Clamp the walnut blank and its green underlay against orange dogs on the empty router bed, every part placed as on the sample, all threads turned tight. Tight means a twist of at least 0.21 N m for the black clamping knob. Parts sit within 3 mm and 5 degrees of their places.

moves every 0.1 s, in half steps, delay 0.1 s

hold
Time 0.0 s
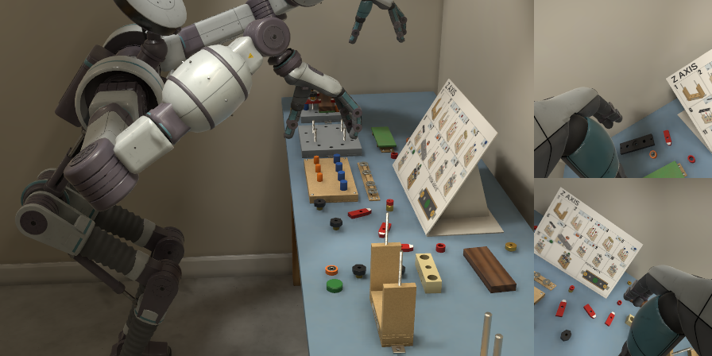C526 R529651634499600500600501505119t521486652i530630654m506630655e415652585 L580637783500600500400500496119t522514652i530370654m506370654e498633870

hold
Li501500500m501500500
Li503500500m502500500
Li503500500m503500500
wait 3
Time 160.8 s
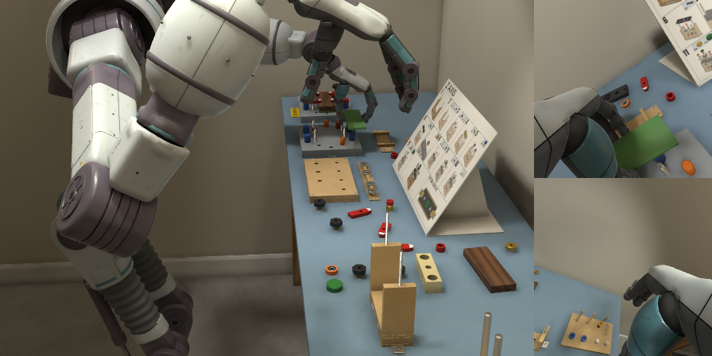C526 R534587504500600500597500476119t521486652i530630654m506630655e443621484 L562700792501600500400501498051t522479653i533407654m509408654e425630817

L450496501e473414528
L455498504e480420522
L458500502e476436516
L460504500e471468507
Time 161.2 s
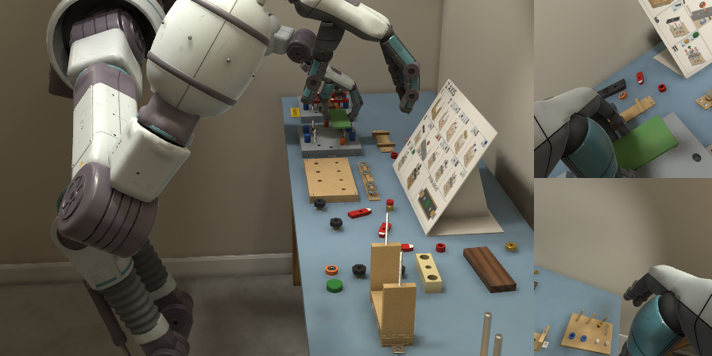C526 R534587504500600500597500476119t521486652i530630654m506630655e443621484 L552700792500600500400500498051t522479653i533407654m509408654e419614821

L466506499e472492501
L478506502e480498500
hold
hold
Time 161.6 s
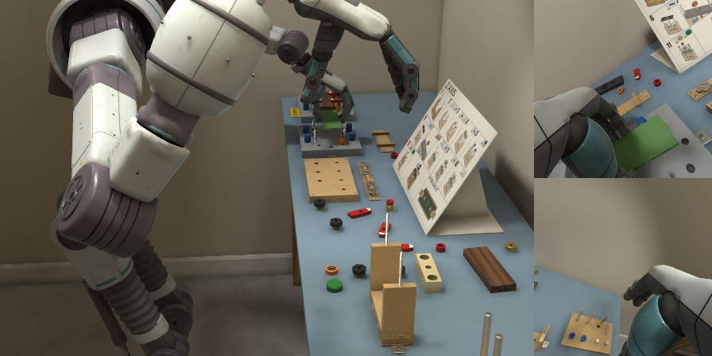C526 R534587504500600500597500476119t521486652i530630654m506630655e443621484 L547701792500600500400500498051t522479653i533407654m509408654e415613822

hold
L495502493
L489506489500502500500
L491510491500504500500
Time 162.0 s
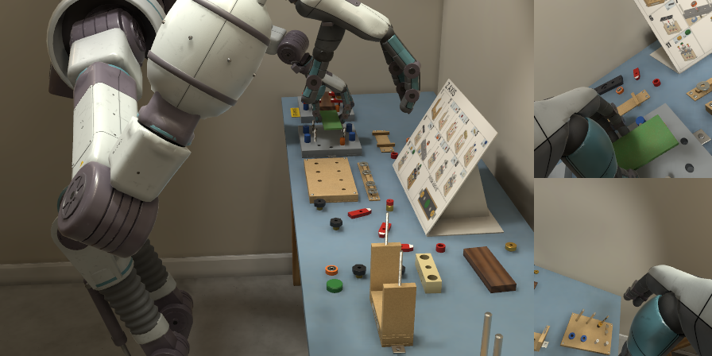C526 R534587504500600500597500476119t521486652i530630654m506630655e443621484 L547701791500600500400500498051t522479653i533407654m509408654e414614821

L496510498
L500508500
hold
hold
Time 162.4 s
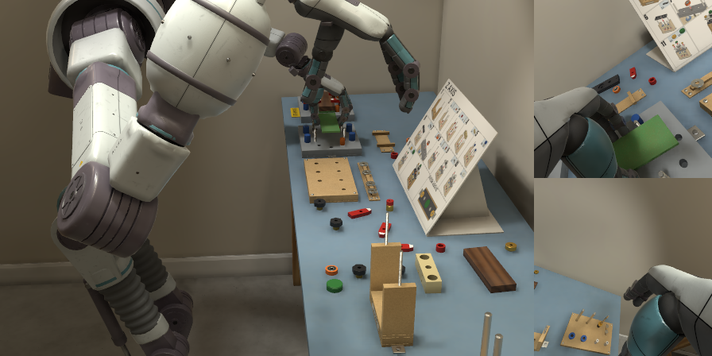C526 R534587504500600500597500476119t521486652i530630654m506630655e443621484 L546703790500600500400500500051t522479653i533407654m509408654e415614821

hold
L496508498
L494520497t500487498m500507499
L496530498
L500532500
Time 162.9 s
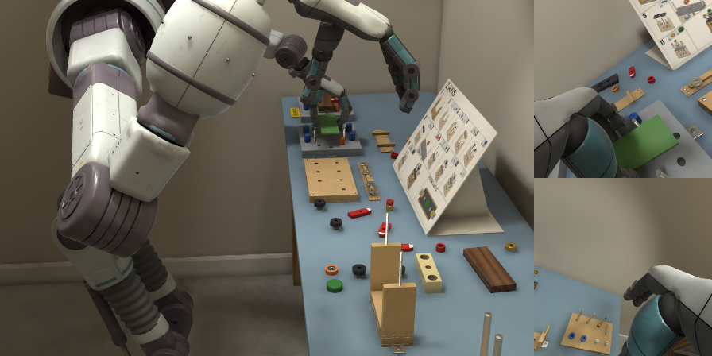C526 R534587504500600500597500476119t521486652i530630654m506630655e443621484 L545706790500600500400500500051t522479653i533407654m509408655e414616821

L500528498
L500522500
L502512502
L502508502
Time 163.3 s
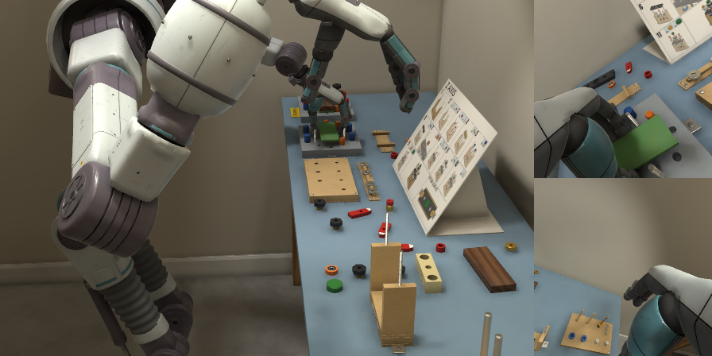C526 R534587504500600500597500476119t521486652i530630654m506630655e443621484 L546711790500600500400500500051t521479653i533407654m509407655e415620820

L502504502
L502502502
L502500502
hold
